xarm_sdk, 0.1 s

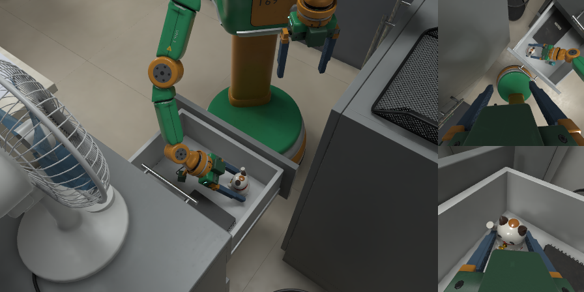R 353 -112 31, 19 72 -66, 97 -26 0, 59. L 278 16 400, 0 0 -100, 0 -100 0, 80. Camera 844 -235 1000, -55 7 -83, 14 99 -1
right.set_servo_cartesian([352.7, -111.9, 30.9, -179.7, -48.4, 74.7])
right.set_gripper_position(625)
left.set_servo_cartesian([278.0, 16.2, 400.1, -179.9, 0.1, 0.0])
left.set_gripper_position(850)

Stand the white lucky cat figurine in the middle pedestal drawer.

right.set_servo_cartesian([353.0, -112.1, 30.8, -179.7, -48.4, 74.7])
right.set_gripper_position(598)
left.set_servo_cartesian([278.3, 16.2, 400.0, -180.0, 0.1, 0.0])
